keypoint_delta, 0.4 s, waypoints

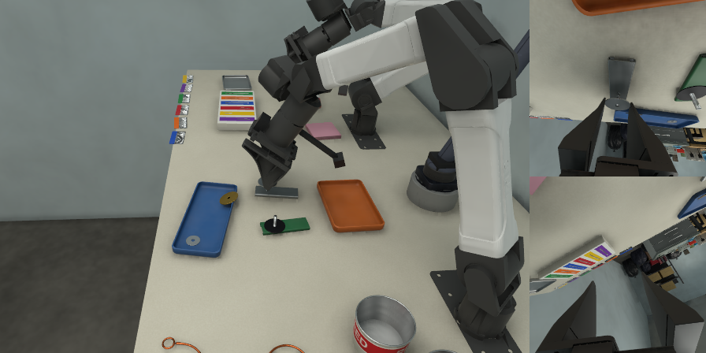R 65 378 939, -81 57 -10, -6 -26 -96, 75. L 31 473 667, -49 87 8, -18 -1 -98, 39. Camera 1309, 2 57 82, 100 -4 0

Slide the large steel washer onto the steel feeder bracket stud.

L500504501503500507498500487
